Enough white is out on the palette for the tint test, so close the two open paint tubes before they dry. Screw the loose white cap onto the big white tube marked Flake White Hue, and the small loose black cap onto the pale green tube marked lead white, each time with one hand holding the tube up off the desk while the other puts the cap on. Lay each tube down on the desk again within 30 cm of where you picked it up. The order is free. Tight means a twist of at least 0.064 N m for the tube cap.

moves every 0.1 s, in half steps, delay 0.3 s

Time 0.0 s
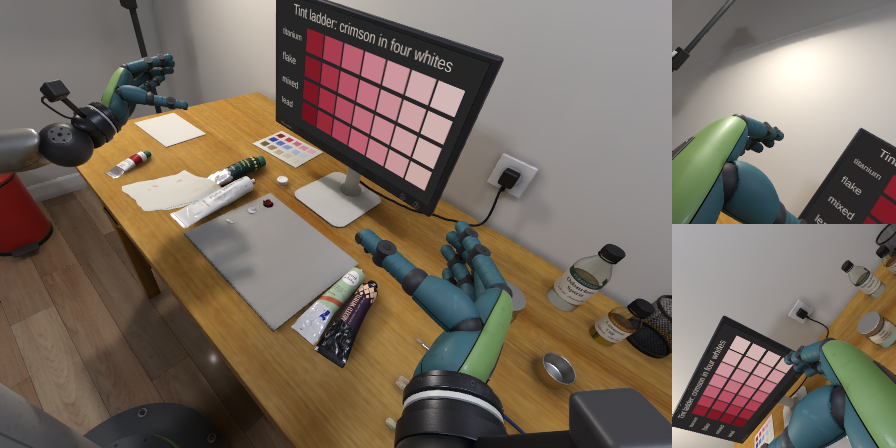C543 R528552304462497592590519538096t515488623i521606624m504606625r487607622l472604602e461591209 L428567415588496548545541421096t515512623i521394624m504394625r487393622l472396602e329576324

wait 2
Li501500500r500511501l500502501
Li502500500m501500500r500542494l502524507
Li502500500m502500500r502563467l506554496
Lr503549448l507560468
Ll505537455
Ll501510466
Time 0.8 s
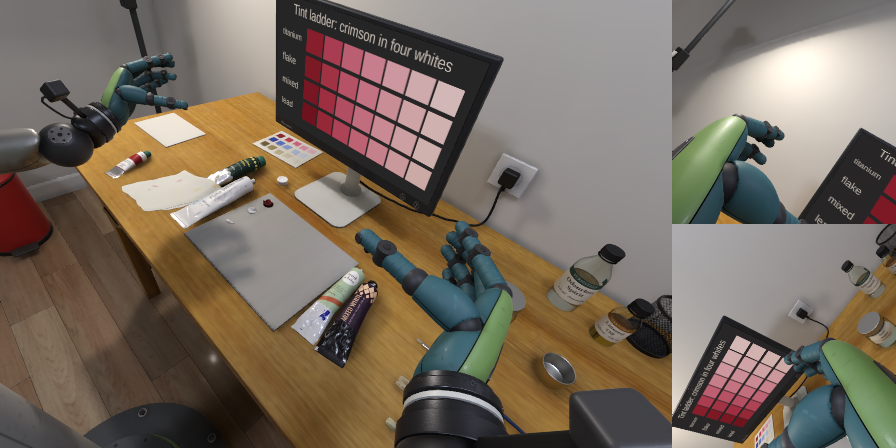C543 R528552304462497592590519538096t515488623i521606624m504606625r487607622l472604602e461591209 L428567415588496548545541421096t515512623i523395624m505394625r487425619l473413608e329576324

hold
Li500502501r500499495l500499494
R499506507t500506501i500494501m500494500r500494500l500496502 L513502496499502498500t500494501i500509501m500506500
R497516517499498498500t500511501i500489501m500488500r500488500l500491504 L533506491497508499500t500489501i500514501m500512500
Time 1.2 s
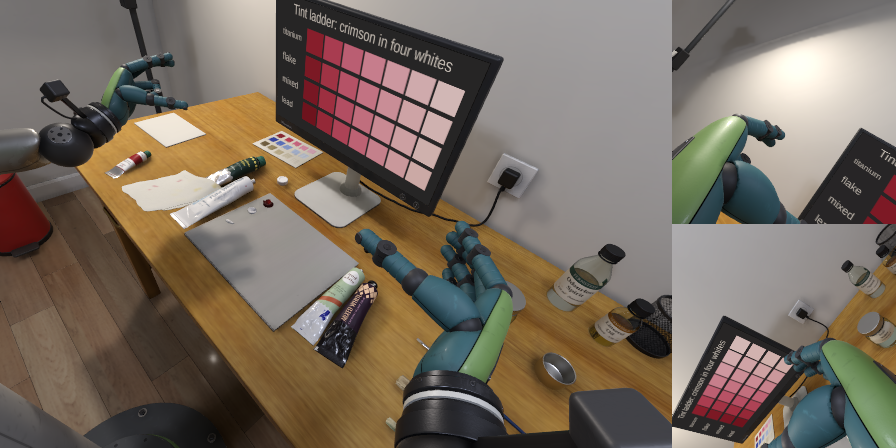C543 R528552304462497592590519538096t515488623i521606624m504606625r487607622l472604602e461591209 L428567415588496548545541421096t515512623i523394624m506394625r490461570l478462563e329576324

R495528531494492492500t500511501i500488501m500488500r500488500 L559510485493524495500t500488501i501512500m500512500
R492538544488486479500t500512500i500488500m500488500r500488500l500496502 L580514482486546489500t500487500i501510500m500512500
R491544551483480464500t500512500i500489500m500488500r500488500l501494503 L592518478481560493500t500488500i500511500m500512500
R490542549479478448500t500512500i500490500m500488500r500488500l501489503 L596520478483566501500t500487500i500511500m500512500
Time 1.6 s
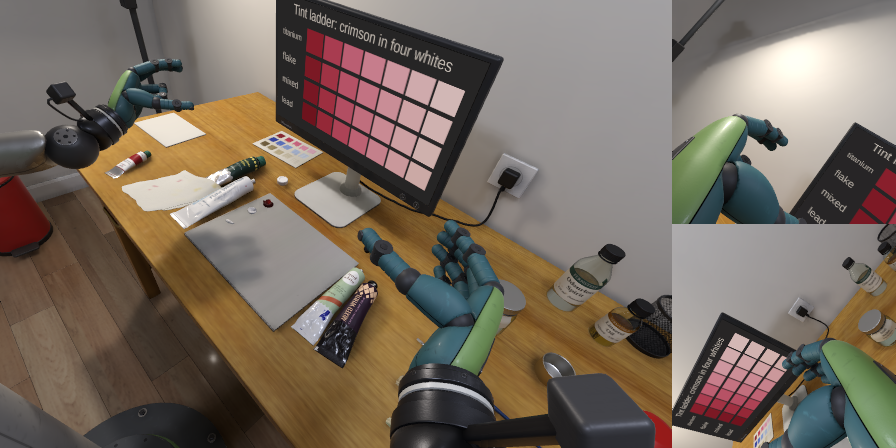C543 R527555307460498592590518539085t515497624i521596626m504597625r488597622l472598605e461592210 L433568413590496544542540418084t515504624i523407626m506403625r490460566l479461560e330578325

R492538544480476439500t500512500i500489500m500488500r500488500l500487502 L598520478486568513500t500488500i500511500m500512500
R493536541480474439500t500503500i500499500m500499500r500495500 L600520477491568527500t500489500i500505500m501511500
R492534539481472438500t500509499i500496499m500499499r500496500l500494500 L598518478497564539500t500497500i500505500m501505500
R491534537483472437500t500502500i500497500m500497500l500497500 L593518478505560547500t500498500m500503500
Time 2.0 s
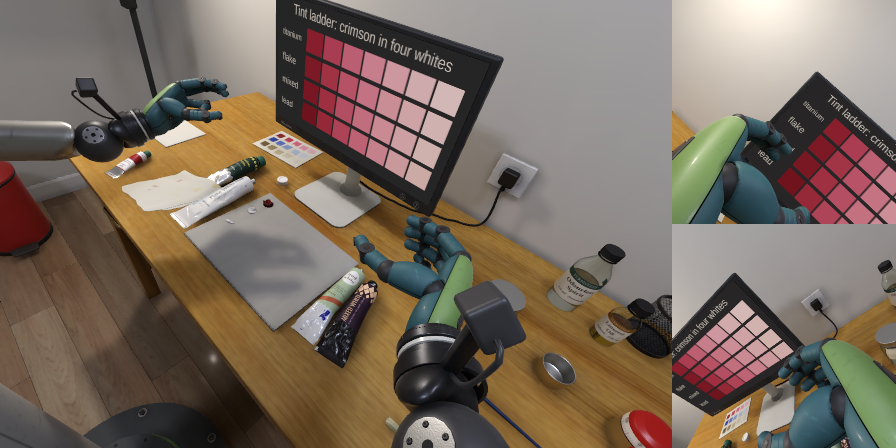C543 R525565317451524584586496552056t515511624i521582626m504582625r488582622l473587609e467590212 L454572407600496501502528404054t515488624i524420626m506418625r490460566l479461560e329574347

R491532533486472442500t500499500i500499500m500499500l500497500 L584516480511552550500
R493530528488474448500t500506500i500496500m500497500 L572514483518540551500t500493499i499504499m500505499r500500498l500499499e570492562
R493526523490476452500t500501500i500499500m500498500 L567512482520532550500t500499500i500501500m500501500r500501500l500499500
R492526521491474453500t500506500i500496500 L567514482523524553500t500493499i500503499m500503499r500500499l500500499
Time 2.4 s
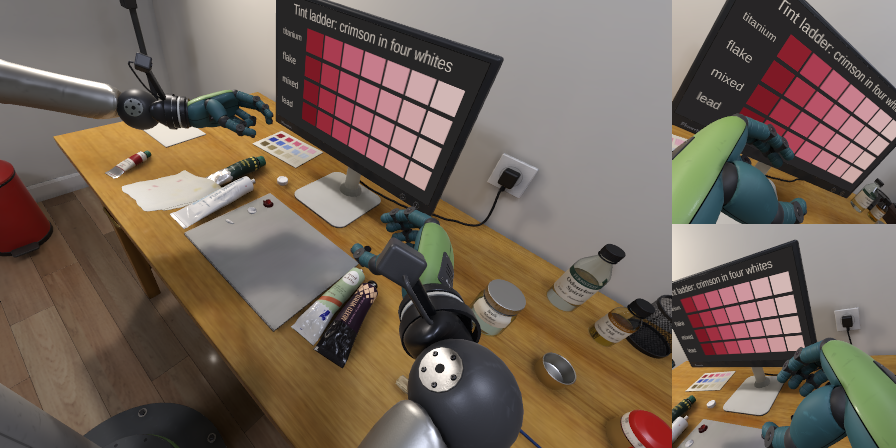C543 R523575326454560566560466572045t515517624i521577625m504578625r488577622l472579609e479585216 L477577400584529454447518417040t515481624i524427626m506426625r490460566l479461560e341558387

R493528523490470452500t500498500i500501500 L571514477527518556500t500501500i500499500m500498500r500500501l501500500
R492530521491468449500i500501500 L574518474530510559500e631516533
R491530522491464444500t500497500 L579520471536500562500l500500501
R491532522493462444500 L578520467546488560500
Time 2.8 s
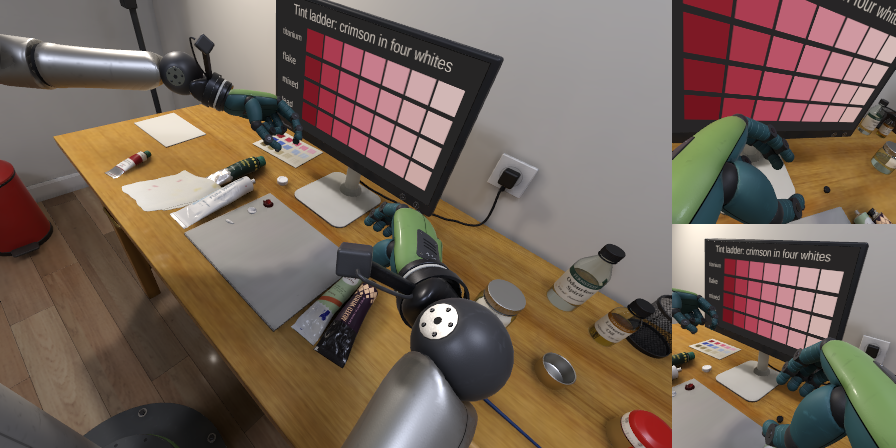C543 R522582330468579553529455585039t515521624i521574625m504576625r488576622l472578609e485582220 L490581394555565447428506431032t515476624i524429625m506429625r490460565l479461559e361562395

R490534520493460444500 L575522466553480555500
R491534518494458445500 L574526465554474547500
R492534515494456445500 L577532461552470539500
R493534512495454447500 L579540458539478526500e633498439
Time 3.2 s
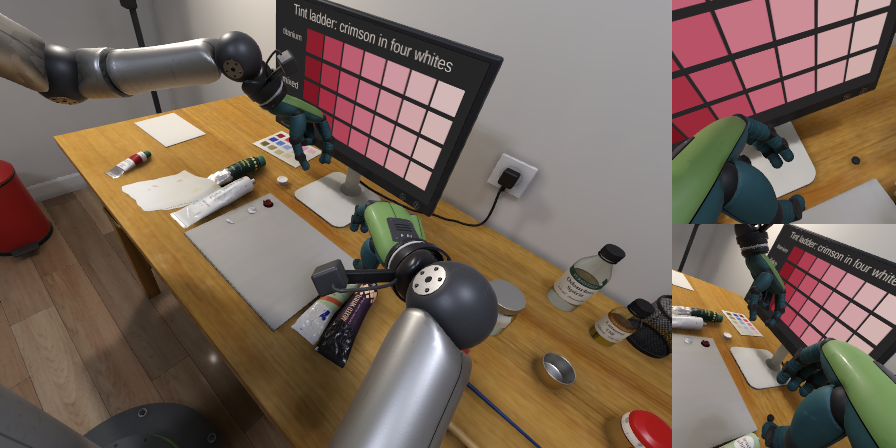C543 R520590334491590542485457589043t515518624i521576625m504576625r488576622l472578609e490579224 L506588389521595475433496426036t515479624i523428625m506427625r490460566l478461560e396566395

R492534511496452449500 L579552458519490511500
R494536510494454454500 L576562459
R495544509493458461500 L572568457
R497544508494468474500 L562562462
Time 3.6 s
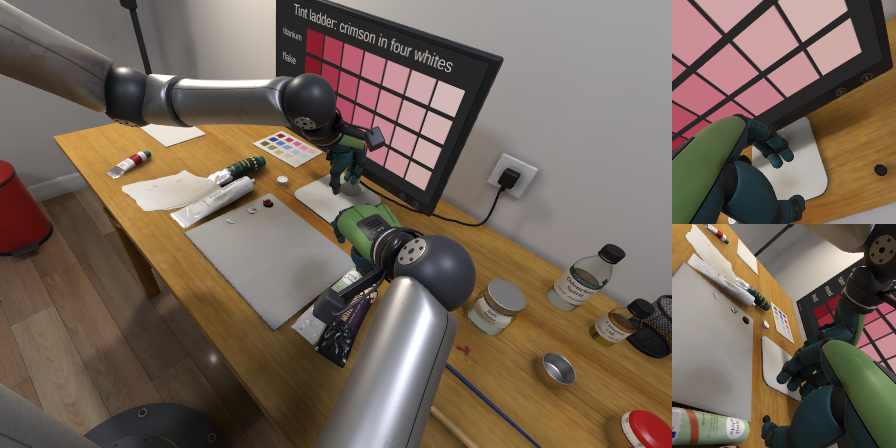C543 R520597337514591539441476577043t515518624i521576625m504576625r488576622l472578609e495575228 L522596381502600504446504416036t515479624i523428625m506427625r490460566l478461560e425566383

R498538505497484488500 L542552471
R498526501 L523534483
L507516492
hold
